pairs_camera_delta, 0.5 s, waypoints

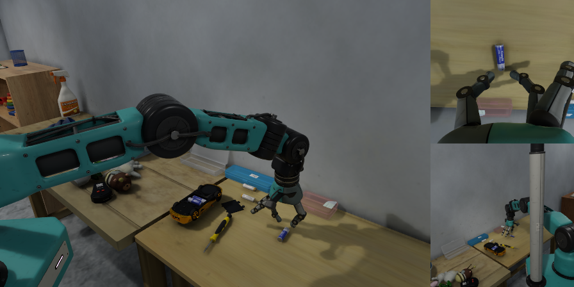R 186 202 830, 9 89 46, -82 -20 54, 24, tips 0 -20 122, 19 86 108, 0 19 123, -19 86 108. Camera 1318, -4 -91 -40

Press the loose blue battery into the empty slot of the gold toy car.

position x=+1 y=+26 z=+11 rotation rx=+0.0 ry=+0.0 rz=-0.1 grip=+1 thumb thumb_x=+0 thumb_y=+0 thumb_z=+0 index index_x=+0 index_y=+0 index_z=+1 middle middle_x=+0 middle_y=+0 middle_z=+0 ring ring_x=+0 ring_y=+0 ring_z=+1
